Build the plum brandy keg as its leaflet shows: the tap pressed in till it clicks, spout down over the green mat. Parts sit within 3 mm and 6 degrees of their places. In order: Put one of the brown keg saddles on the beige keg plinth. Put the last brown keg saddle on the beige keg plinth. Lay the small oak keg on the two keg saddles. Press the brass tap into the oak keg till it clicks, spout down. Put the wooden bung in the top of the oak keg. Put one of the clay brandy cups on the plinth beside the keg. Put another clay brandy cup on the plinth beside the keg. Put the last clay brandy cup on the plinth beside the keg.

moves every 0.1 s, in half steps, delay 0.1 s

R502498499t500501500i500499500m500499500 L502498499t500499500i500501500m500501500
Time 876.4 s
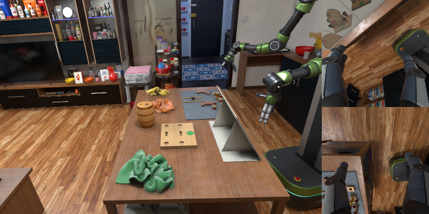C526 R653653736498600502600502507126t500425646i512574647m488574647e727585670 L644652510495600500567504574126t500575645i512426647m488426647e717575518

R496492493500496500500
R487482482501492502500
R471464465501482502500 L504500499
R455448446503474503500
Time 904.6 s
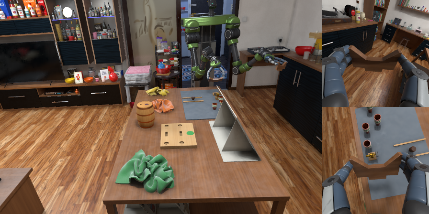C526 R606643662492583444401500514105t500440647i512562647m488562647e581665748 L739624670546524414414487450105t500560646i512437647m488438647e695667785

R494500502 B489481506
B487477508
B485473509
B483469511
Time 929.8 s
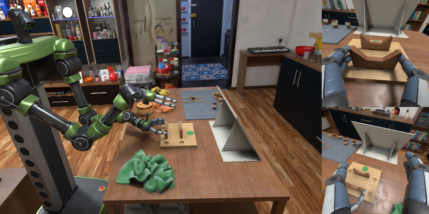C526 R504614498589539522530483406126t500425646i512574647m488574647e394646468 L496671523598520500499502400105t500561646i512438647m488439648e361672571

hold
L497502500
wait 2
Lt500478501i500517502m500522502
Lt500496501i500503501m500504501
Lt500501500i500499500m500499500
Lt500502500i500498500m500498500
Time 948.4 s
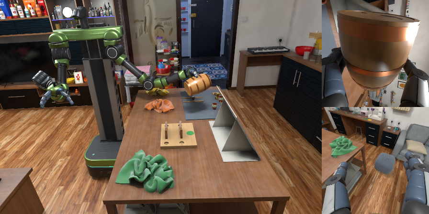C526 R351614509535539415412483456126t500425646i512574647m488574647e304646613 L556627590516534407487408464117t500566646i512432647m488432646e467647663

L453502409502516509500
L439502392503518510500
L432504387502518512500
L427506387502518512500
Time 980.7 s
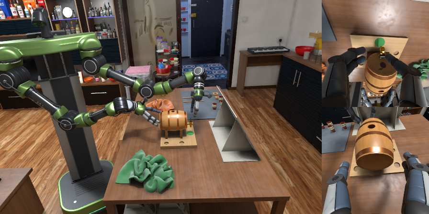C526 R484651522585553495494500400126t500427647i512571648m488571648e354649518 L544649531483598494498494400044t500531645i512470646m488470646e472622565

R389500420505522506500 L521502638508470488500
R393506409505524506500i500501500m500501500 L519508638508472488500
R398510405505526506500 L517510639508472488500
R401512403504526507500 L516512641508472488500
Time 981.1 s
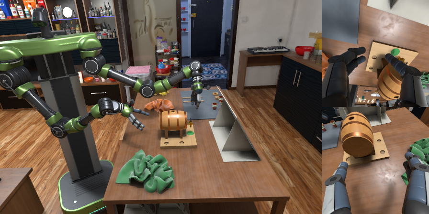C526 R465650510582556487482502402126t500425645i512574646m488574647e341658516 L548649554491599496515497401044t500531645i512470646m488470646e470626576

R402512402504526507500 L514514642508472488500
R402514402504526507500 L513514640508472488500
R402514402502526506500 L513514640508472488500
R402514402502526506500 L511514639508472488500
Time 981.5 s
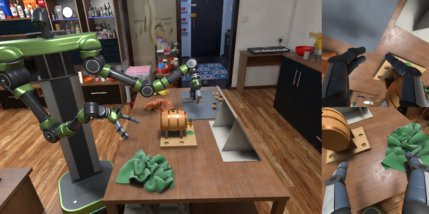C526 R448652493577560476468504405126t500425645i512574647m488574647e329664514 L552651578498600499531500405044t500531645i512470646m488470646e468629587

R402514402502526506500 L510512640508472488500
R402514404504526507500 L509514639508472488500
R402514404504526507500 L510514640510472487500
R401514406504526507500 L507516640510472487500
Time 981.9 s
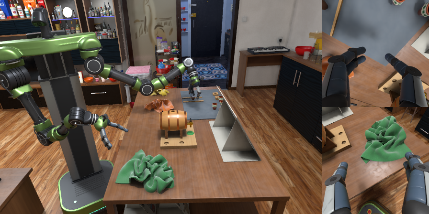C526 R432655476570563467454504411126t500425645i512574647m488574647e320668512 L554654602504600504547501412044t500531645i512470646m488470646e465630597

R401514406504528507500 L507516640510472487500
R401514406504528507500 L504518640510472487500
R401512406504528507500 L506520638510470487500
R401512406502528506500 L505530631508470485500
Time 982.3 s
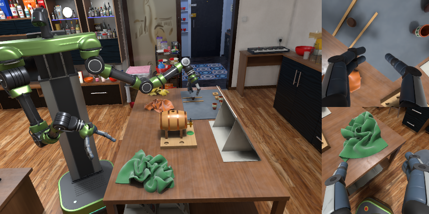C526 R415658460561567458440504420126t500425645i512574647m488574647e312669511 L556657626510599510561502421044t500531645i512470646m488470646e463630606

R399512407502528506500 L506542620510470484500
R399514407502526506500 L504552596510474487500
R399514407504526507500 L504552561507482489500
R400512409504526507500 L502542530503490495500
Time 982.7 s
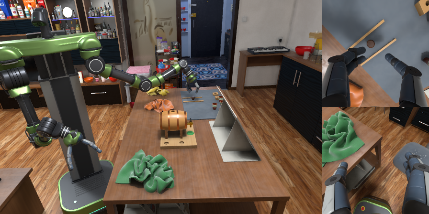C526 R398660443552570450428504430126t500425645i512574647m488574647e307670510 L558664647516597518574500433044t500531645i512470646m488470646e460630613

R403514412504528507500 L502528512
R415510423502524506500 L498516504
R432508440501520504500
R452504462
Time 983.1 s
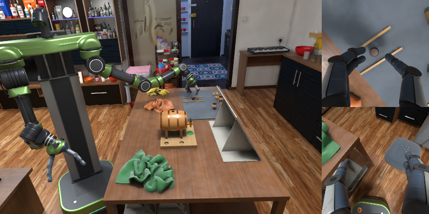C526 R382663428541573445419502442126t500425645i512574647m488574647e304670508 L558670651517597520577500436044t500531645i512470646m488470646e459631614

hold
hold
R497500500500502500500
hold
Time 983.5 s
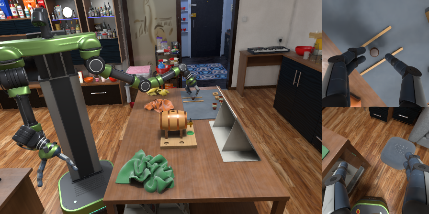C526 R376664423538573443416502446126t500425645i512574647m488574647e303670507 L558671651517597520577500436044t500531645i512470646m488470646e459631614

hold
hold
Rt500508500i500491500m500492500 L496512501
Rt500512500i500488500m500488500 L494528502
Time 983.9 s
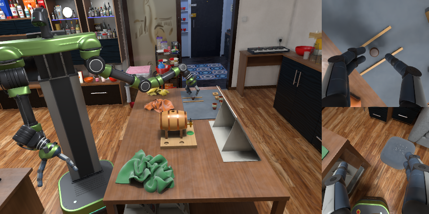C526 R376664423537573443416502447126t500425646i512573647m488573647e303670507 L558671651517597520577500436044t500531645i512470646m488470646e459631614

Rt500511500i500489500m500489500 L495540504
Rt500511499i500489499m500490499 L497538505
R497498500t500511500i500489500m500490500 L498528504
Rt500511500i500489500m500489500 L498518501
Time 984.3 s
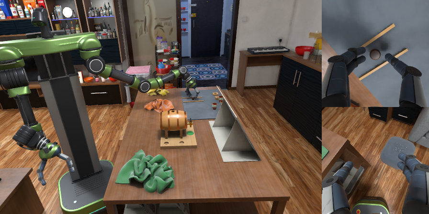C526 R376664423537573443416502447100t500441646i512557647m488558647e303670507 L558677652517597520577500436044t500531645i512470646m488470646e458632614

Rt500512500i500488500m500489500
Rt500511500i500488500m500489500
Rt500511500i500488500m500489500
Rt500511500i500489500m500488500
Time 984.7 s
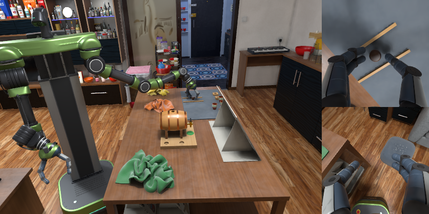C526 R376664423537573443416502447072t500455646i512543647m488545647e303670507 L558679652517597520577500436044t500531645i512470646m488470646e458632614

Rt500505500i500495500m500495500
Rt500505500i500496500m500495500
Rm500498500 Lm500501500
Rt500508499i500494499m500494499 Lt500491500i500509500m500509500
Rt500501500i500499500m500499500 Lt500488500i500512500m500512500
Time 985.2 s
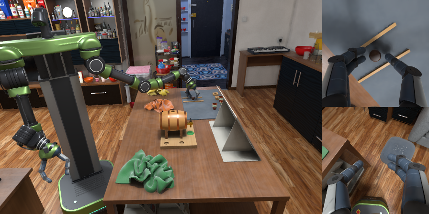C526 R376664423537573443416502447055t500464646i512535647m488536647e303670507 L558679652517597520577500436044t500531645i512470646m488470646e458632614

Rm500499500 Lt500488500i500512500m500512500
Lt500498500i500501500m500502500
Lt500495498i500504499m500504499
Lt500490496i500507497m500508497
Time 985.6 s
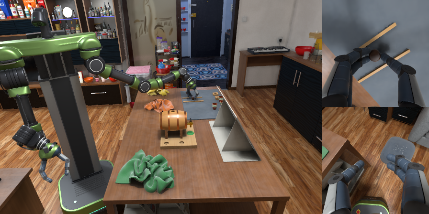C526 R376664423537573443416502447051t500465646i512534647m488534647e303670507 L558679652517597520577500436023t500520646i512481647m488481647e458632614

Lt500488496i500510497m500510497
Lm500510497
L497488503
L497472503m500510497
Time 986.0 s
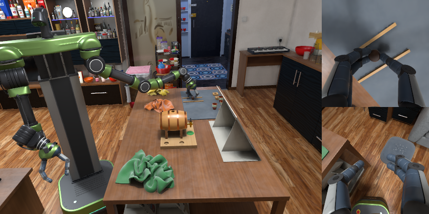C526 R376664423537573443416502447052t500465646i512534647m488534647e303670507 L558679652517597520577500436019t500518644i512482646m488481646e458632614

L497448497
L495426488500502500500
L492420462500506500500
L489424434500508500500
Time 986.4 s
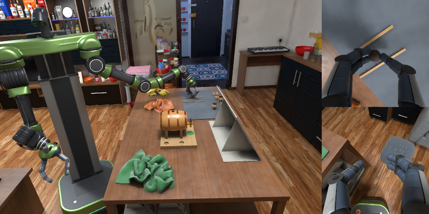C526 R376664423537573443416502447052t500465646i512534647m488534647e303670507 L558672651517597520577499436019t500518644i512482646m488482646e458632614

L487440404500510500500
L486450389500510500500
L485462385501510502500
L484468391500510500500
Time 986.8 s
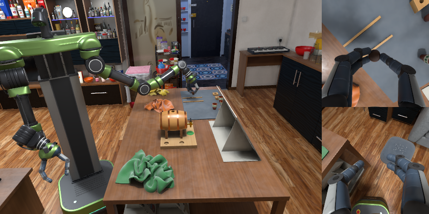C526 R376664423537573443415502447052t500465646i512534647m488534647e303670507 L557661638519596519573500432019t500518644i512482646m488482646e458636608

L487474407500508500500
L488480429498506501500
L491486455
L495492478
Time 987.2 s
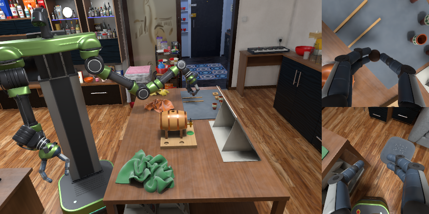C526 R376664423537573443416502447052t500465646i512534647m488534647e303670507 L555656621519596519570500428019t500518644i512482646m488482646e457640600

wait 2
L497498500
hold
R497494500 L497492500
R498480501e502482499 L498478501e500482500
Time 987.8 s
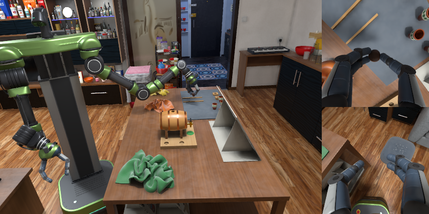C526 R376664423537573443416502447052t500465646i512534647m488534647e303670507 L554656618519597518569500428019t500518644i512482646m488482646e457640599

R498460501e502464499 L498460501e500464500
R498444501e503448497 L498442501e501448502
R496438501e503446495 L496438501e503444500
R496440501e503446495 L496438501e503446500
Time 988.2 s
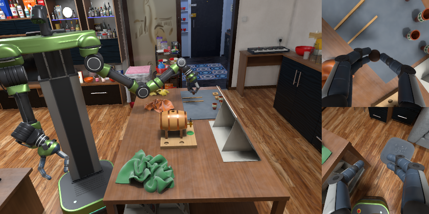C526 R376658423537573443416502447052t500465646i512534647m488534647e303666507 L555651618519597518569500428019t500518644i512482646m488482646e458635599

R497446500e502448499 L497446500e500448500
R498460501e497450505 L498458501e496452498
hold
hold
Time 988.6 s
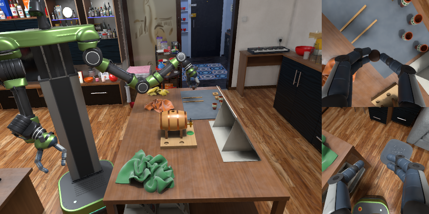C526 R376649423537573443416502447052t500465646i512534647m488534647e303657506 L554641618519597518569500428019t500518644i512482646m488482646e458626599

hold
R497498500 L497496500
hold
hold
B499501499
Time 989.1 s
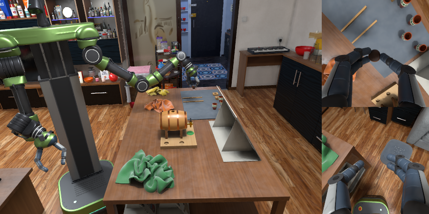C526 R376648423537573443416502447052t500465646i512534647m488534647e303655507 L554640618519597518569500428019t500518644i512482646m488482646e457625599

B493503493
B484508483
B473514471
B463519462
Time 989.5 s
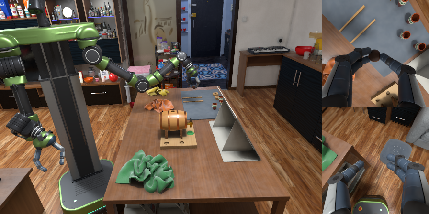C526 R373649424536573443414502448052t500465646i512534647m488534647e301655511 L555640615519596518568500426019t500518644i512482646m488482646e458625599

B454524453
B448528446
Lm500511496 B444531440
B441532436
